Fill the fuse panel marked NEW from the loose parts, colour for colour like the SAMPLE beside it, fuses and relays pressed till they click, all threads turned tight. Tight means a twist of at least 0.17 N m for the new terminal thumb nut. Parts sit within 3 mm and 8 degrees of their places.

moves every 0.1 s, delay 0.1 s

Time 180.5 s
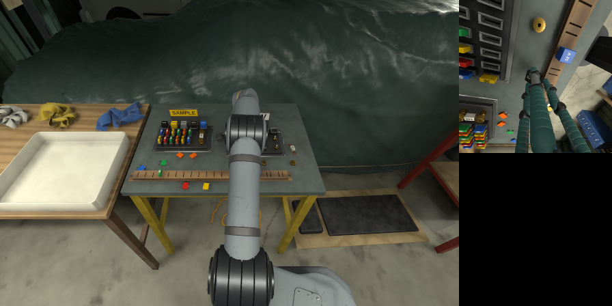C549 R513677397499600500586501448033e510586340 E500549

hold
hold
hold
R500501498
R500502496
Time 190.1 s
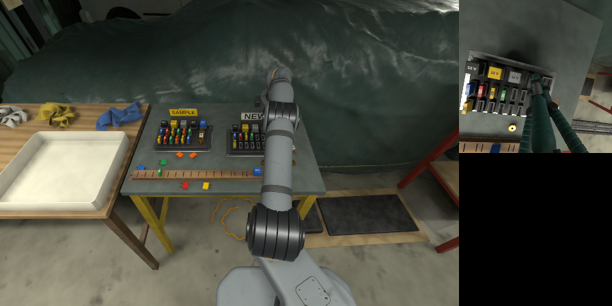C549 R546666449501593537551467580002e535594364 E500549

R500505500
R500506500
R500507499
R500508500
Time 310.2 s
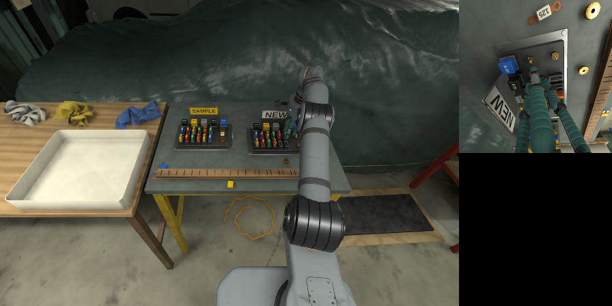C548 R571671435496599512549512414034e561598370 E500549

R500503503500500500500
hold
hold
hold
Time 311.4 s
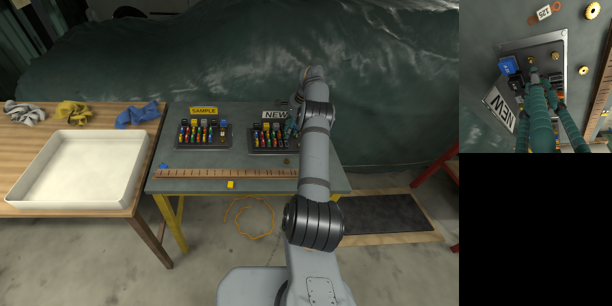C549 R571671434496599511549512414034e560597368 E500549

hold
hold
R500500500500500500510
R500500500500500500507
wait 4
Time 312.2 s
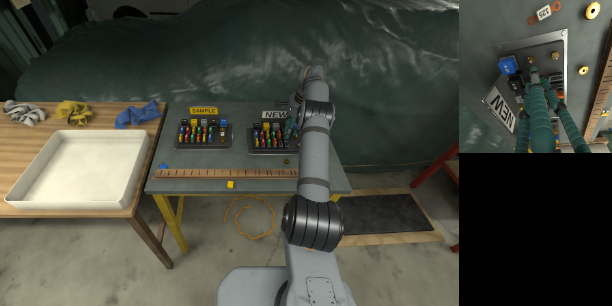C549 R571671434496599511549512414034e560596368 E500549

hold
hold
R500499501
R500493501
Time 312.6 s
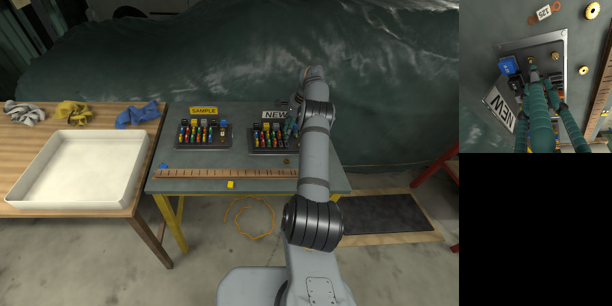C549 R571671434496599511549512414041e560596368 E500549

R499487500
R496485496500501500500
R489487490499502500500
R477492480499505500500
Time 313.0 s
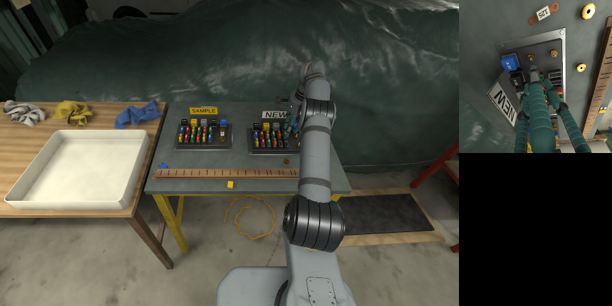C549 R570667433496599512549512414041e559593367 E500549

R467497470498507500503
R459499462497509500500
R456500459497510499500
R455500457497510499500
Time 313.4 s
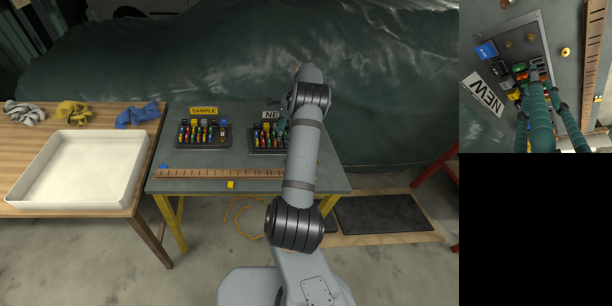C549 R558665422496599510540511409044e547576360 E500549

R454500457496510500500
R454500457496510500500
R455500458496510499500
R454500458496510499500
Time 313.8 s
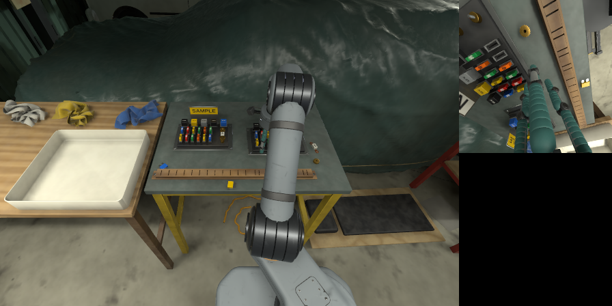C549 R538665404498600507526508404044e531564347 E500549

R453500458496510499500
R453501457496510499500
R455502458496509499500
R461506463497508499500
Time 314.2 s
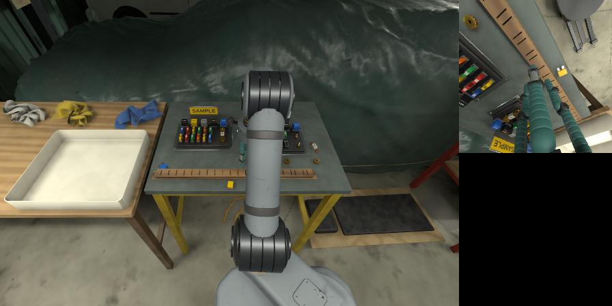C549 R518665386499600504511504401044e516557335 E500549

R467512469497508500500
R478518479498505500500
R488522489499502500500e489511502
R496518497
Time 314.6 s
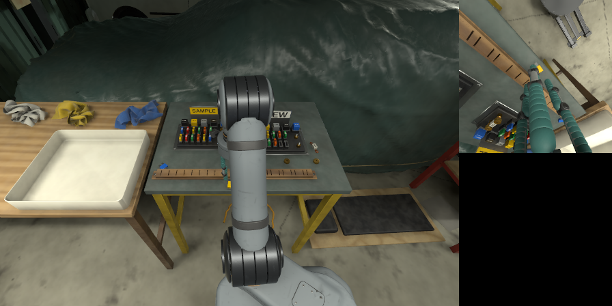C549 R503670373500600501500501400044e506556329 E500549

R499511500
R501505500
R501502500
hold
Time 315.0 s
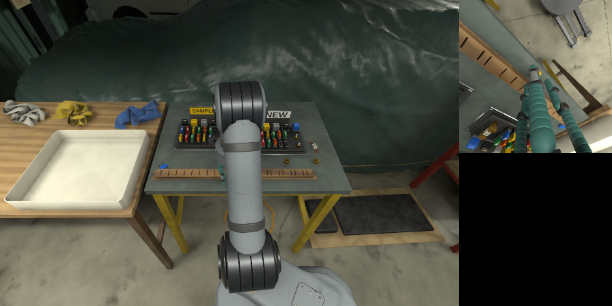C549 R502675372500600500500500400044e505560331 E500549

hold
hold
R500500500500500500464
R500502500
R499504500
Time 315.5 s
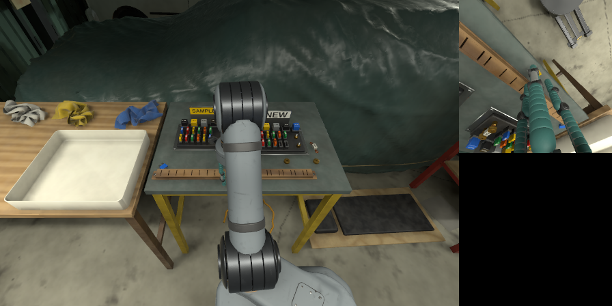C549 R502676372500600500500500400042e505560331 E500549

R499505501
R499505501
R500505501
R500505500
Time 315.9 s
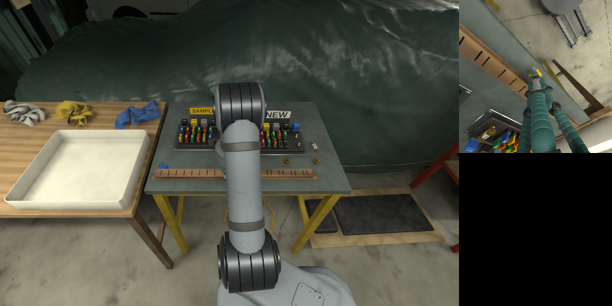C549 R502678373500600500500500400010e505561332 E500549

R500505500
R499504500
R499504501
R500503501
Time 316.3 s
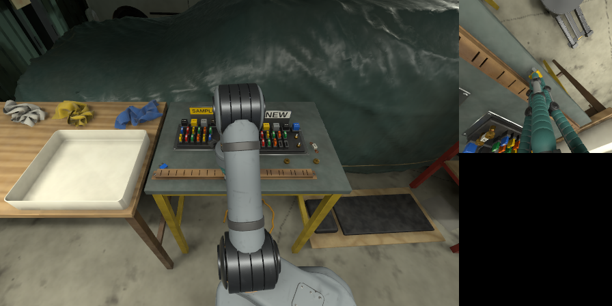C549 R502680373500600500500500400006e505562333 E500549

R500503500
R500503500
R500503500
R500502500
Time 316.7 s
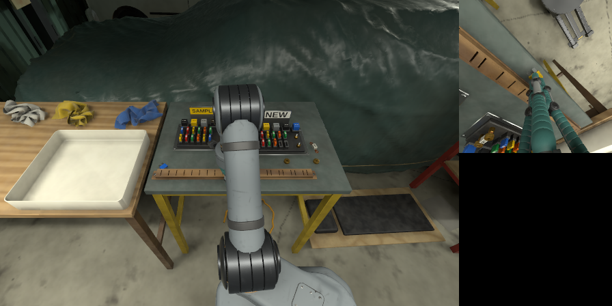C549 R502681373500600500500500400006e504563334 E500549

R500502500
R500502499
R500502500
R500503500499501500500
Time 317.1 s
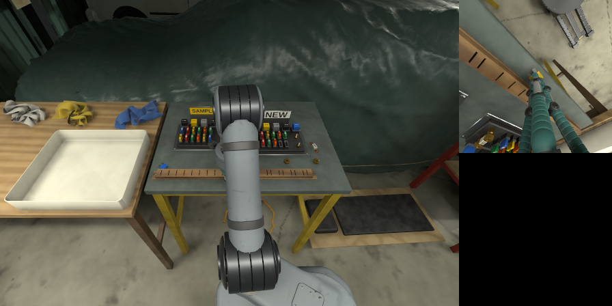C549 R502682373500600500500500400006e504563334 E500549

R500500500500500500500
R500500500500500500500
hold
hold
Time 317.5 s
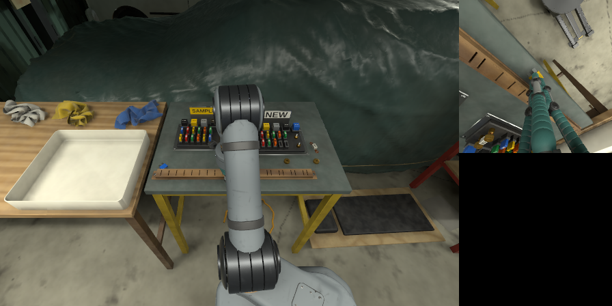C549 R502682373500600500499500400006e504563334 E500549

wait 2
R500501500
R500502500500499500500
R498503499499492500500
R495503499499484500500
R491503498500473500500
R488503498500464500500
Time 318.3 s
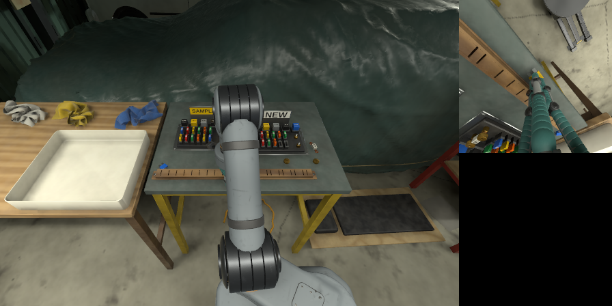C549 R501682373500600500511500401006e504564335 E500549

R487503497499460501500
R488503497499461501500
R490503498499468500500
R492503498499477500500
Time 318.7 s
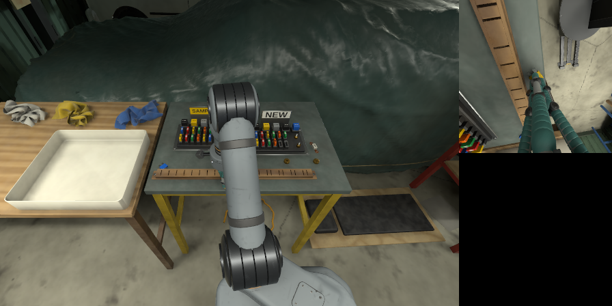C549 R496682372500600500561500420006e502563335 E500549

R495503498499488501500
hold
R499502499500499500500
hold
